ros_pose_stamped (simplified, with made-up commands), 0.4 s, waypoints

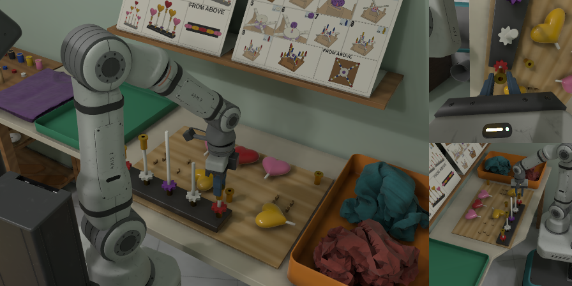R 340 -134 915, -1 -1 -100, 99 13 -1, 27. Base. Camera -497 -480 1685, 75 33 -57, 41 -91 2
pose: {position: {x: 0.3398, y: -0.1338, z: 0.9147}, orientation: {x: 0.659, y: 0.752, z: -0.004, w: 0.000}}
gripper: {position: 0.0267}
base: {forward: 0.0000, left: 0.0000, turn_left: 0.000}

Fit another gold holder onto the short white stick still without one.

pose: {position: {x: 0.3398, y: -0.1338, z: 0.9096}, orientation: {x: 0.659, y: 0.752, z: -0.004, w: 0.000}}
gripper: {position: 0.0010}
